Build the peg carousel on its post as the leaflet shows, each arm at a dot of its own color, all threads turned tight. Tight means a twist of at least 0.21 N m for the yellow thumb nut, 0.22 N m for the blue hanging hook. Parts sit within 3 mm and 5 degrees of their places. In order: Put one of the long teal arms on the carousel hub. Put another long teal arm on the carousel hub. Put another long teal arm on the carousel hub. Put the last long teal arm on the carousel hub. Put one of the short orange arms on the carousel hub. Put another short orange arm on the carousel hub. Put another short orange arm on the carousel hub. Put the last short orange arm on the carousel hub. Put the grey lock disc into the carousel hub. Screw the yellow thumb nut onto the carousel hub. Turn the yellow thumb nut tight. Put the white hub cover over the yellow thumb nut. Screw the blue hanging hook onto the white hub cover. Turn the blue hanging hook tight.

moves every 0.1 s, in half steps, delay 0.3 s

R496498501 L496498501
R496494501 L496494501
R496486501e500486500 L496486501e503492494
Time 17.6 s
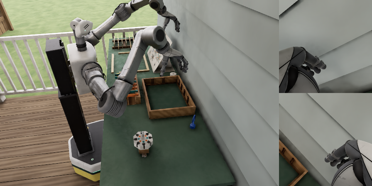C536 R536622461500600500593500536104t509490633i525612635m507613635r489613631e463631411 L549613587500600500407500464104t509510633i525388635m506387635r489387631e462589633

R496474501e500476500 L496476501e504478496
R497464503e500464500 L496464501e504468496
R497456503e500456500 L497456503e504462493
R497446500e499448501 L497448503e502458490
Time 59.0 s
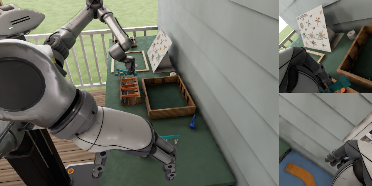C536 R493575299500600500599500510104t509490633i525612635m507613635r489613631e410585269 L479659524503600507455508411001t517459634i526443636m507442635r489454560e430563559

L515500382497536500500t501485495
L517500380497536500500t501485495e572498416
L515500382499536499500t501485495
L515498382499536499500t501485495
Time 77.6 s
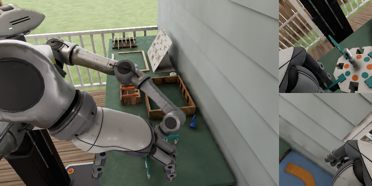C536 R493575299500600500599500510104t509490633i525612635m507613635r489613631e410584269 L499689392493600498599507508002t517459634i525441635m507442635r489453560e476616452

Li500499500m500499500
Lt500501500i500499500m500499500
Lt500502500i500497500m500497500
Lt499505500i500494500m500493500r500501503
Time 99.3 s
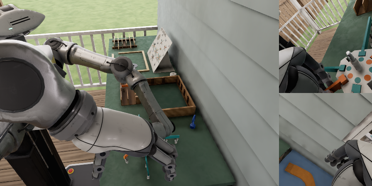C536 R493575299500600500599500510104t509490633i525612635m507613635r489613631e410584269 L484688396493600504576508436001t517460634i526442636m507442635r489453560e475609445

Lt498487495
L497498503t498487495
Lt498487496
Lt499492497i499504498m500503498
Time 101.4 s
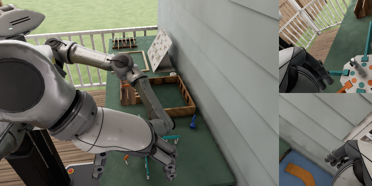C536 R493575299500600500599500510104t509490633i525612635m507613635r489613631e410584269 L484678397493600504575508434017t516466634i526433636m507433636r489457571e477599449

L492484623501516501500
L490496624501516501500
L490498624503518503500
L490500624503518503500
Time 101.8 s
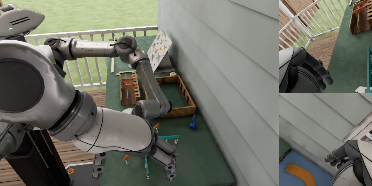C536 R493575299500600500599500510104t509490633i525612635m507613635r489613631e410584269 L483667413495600504568507427017t516466634i526433636m507433636r489456571e481589465

L490500624501516501500e489474593
L490500627501516501500
L490500627503516500500
L489500626503516500500
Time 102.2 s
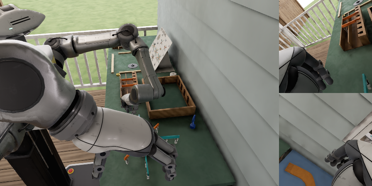C536 R493575299500600500599500510104t509490633i525612635m507613635r489613631e410585269 L482667440495600505557507418017t516466634i526433636m507433636r489456571e481583488

L490500624503518500500
L492500626503518500500
L492500626503516500500e452476586
L489500626501516501500e445474585
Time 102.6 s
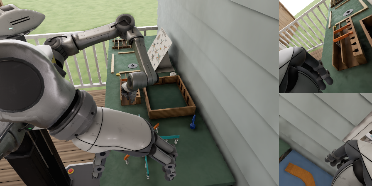C536 R493575299500600500599500510104t509490633i525612635m507613635r489613631e410585269 L480667467496600505547506412017t516466634i526433636m507433636r489456571e475577510

L489498626501518501500
L489500626503518500500
L490502624501516499500
L492502626501516499500
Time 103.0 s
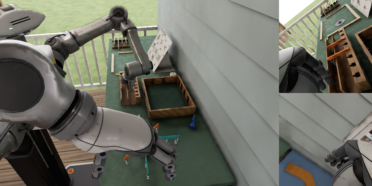C536 R493575299500600500599500510104t509490633i525612635m507613635r489613631e410585269 L478667494497600506535506406017t516466634i526433636m507433636r489456571e464572531

L490512624501518499500e423490564
L489534614501518499500
L491560593503514500500
L494584558503508500500
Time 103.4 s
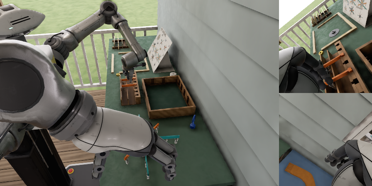C536 R493575299500600500599500510104t509490633i525612635m507613635r489613631e410585269 L476667524498600506521506402017t516466634i526433636m507433636r489456571e442568553

L498590527501506499500
L498574510
L497552503
L496536501
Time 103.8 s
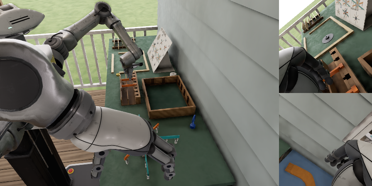C536 R493575299500600500599500510104t509490633i525612635m507613635r489613631e410585269 L475679540498600506512506401017t516466634i526433636m507433636r489456571e438573558

L496526501
hold
hold
L499500501
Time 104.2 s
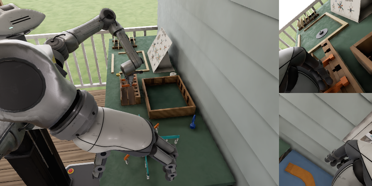C536 R493575299500600500599500510104t509490633i525612635m507613635r489613631e410585269 L475693541499600507511507401017t516466634i526433636m507433636r489456571e443582556

hold
hold
Li500502500m500502500
Lt501496501i500506500m500505500
Li500506500m500505500
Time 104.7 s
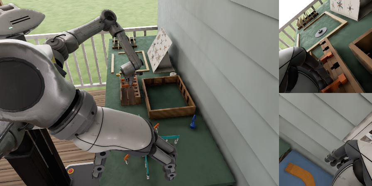C536 R493575299500600500599500510104t509490633i525612635m507613635r489613631e410585269 L475694541499600507511507401017t516466634i526433636m507433636r489456571e443582556

Lt501495500i499507500m500506500
Lt501494500i499507500m500506500
Lt501494499i500506499m500506499
Lt500497499i500504498m500501499
Lt501492497i498506497m500503498r500500499
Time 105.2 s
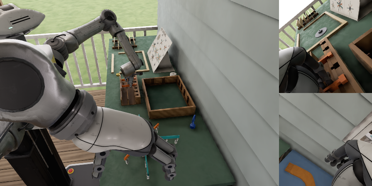C536 R493575299500600500599500510104t509490633i525612635m507613635r489613631e410585269 L475694541499600507511507401005t517461635i526440636m507440636r489456571e443582556

Lt501486495i497508497m499505497r500500497
Lt501485495i498509497m499506497
Lt501485495i498510497m499507497r500500497
L497488500t501486495r500500497
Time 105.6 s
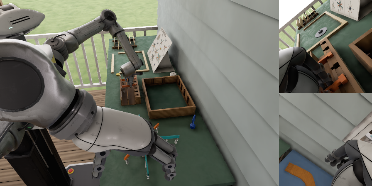C536 R493575299500600500599500510104t509490633i525612635m507613635r489613631e410585269 L475694541499600507511507401003t517460635i526441636m507442635r489456571e443582556

L497478500t501486495m500506497r500500497
L499464501t501485495r500499497e492474500
L497452500t501485495r500499497
L497428500500502500500t501485495r500499497
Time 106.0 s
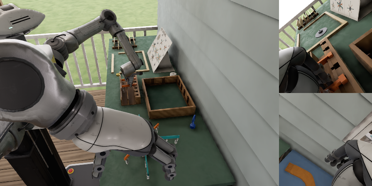C536 R493575299500600500599500510104t509490633i525612635m507613635r489613631e410585269 L475693541499600507511507401001t517460634i526442636m506443635r489456567e443581556

L499406499500504500500t501485495r500499497
L499396479500510500500t501485495
L500400450500516500500t501485495r500499498
L504426419501520501500t501485495r500499499e522458471
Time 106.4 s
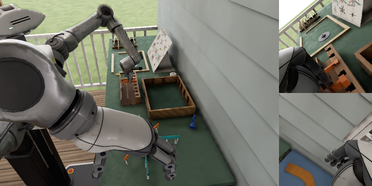C536 R493575299500600500599500510104t509490633i525612635m507613635r489613631e410585269 L475682541499600507510507401001t517460634i526442636m507442635r489455563e438574558

L505458394501520501500t501485495e560472450
L505482380501520501500t501485495e583488433
L505494377500522500500t501485495e589496422
L505498377499522501500t501485495e586500414
